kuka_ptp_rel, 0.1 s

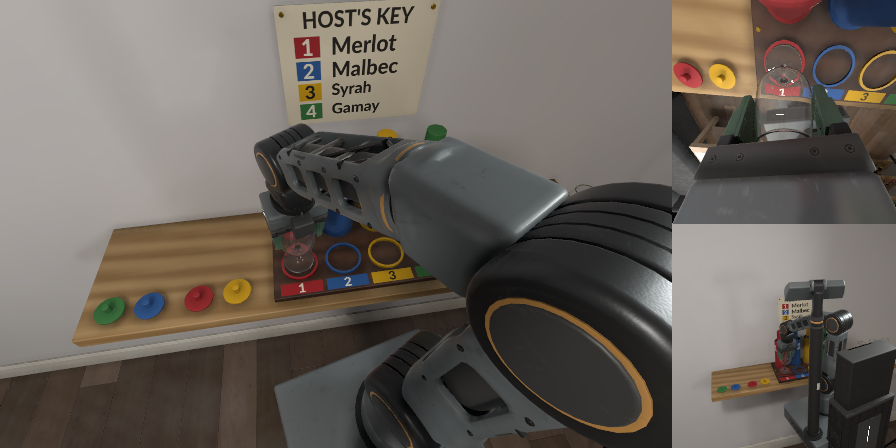R joints -16 -13 128 -2 56 14, 364 80 147, 15 1 -99, 5 -100 0, 64. Torso joints 369. Base. Camera 11 139 592, 59 -23 -77, -36 -93 0

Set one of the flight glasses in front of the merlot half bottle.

PTP_REL {A1 -0.01, A2 0.08, A3 0.15, A4 -0.01, A5 -0.22, A6 0.02}
GRIP(54.4)
